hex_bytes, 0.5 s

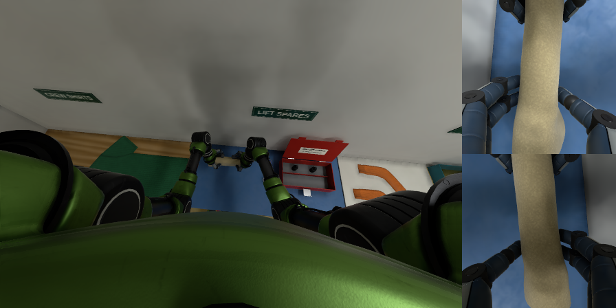R 42 904 329, -35 91 25, 10 -23 97, 38, tips 0 -26 145, 12 29 147, -12 28 147. L -68 901 340, 39 90 17, -10 23 -97, 37, tips 0 27 145, 12 -29 147, -12 -25 146. Base. Camera 1014, 0 92 39, 100 0 0

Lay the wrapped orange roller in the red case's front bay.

8098027F7800800800D228008008008008008008008008008047FF803800800800D528007AE7DA8008417E78008397E8800800800
